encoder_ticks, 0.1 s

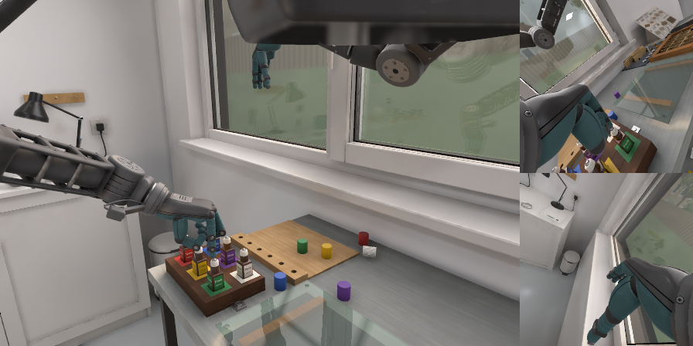R joints 58 8 -43 79 20 -90 39, 672 -45 421, 0 0 -100, 100 1 0, 96, tips 15 -12 123, 21 106 124, 4 106 125, -13 107 122. L joints 1 59 -46 105 109 -51 -98, 274 179 111, -5 -31 -95, 16 94 -31, 0, tips 21 -44 80, 18 -47 124, 6 -44 74, -10 -40 66. Torso joints 491. Camera -325 234 432, 93 -25 -27, -26 -96 -3
2709,2142,1562,2949,2280,1026,2489,96,15,-12,123,21,106,124,4,106,125,-13,107,122,2065,2719,1530,3242,3283,1466,938,0,21,-44,80,18,-47,124,6,-44,74,-10,-40,66,491

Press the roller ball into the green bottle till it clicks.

2709,2142,1562,2949,2279,1026,2489,96,15,-12,123,21,106,124,4,106,125,-13,107,122,2064,2706,1527,3222,3280,1463,924,0,21,-44,80,17,-48,124,6,-44,74,-10,-40,66,491
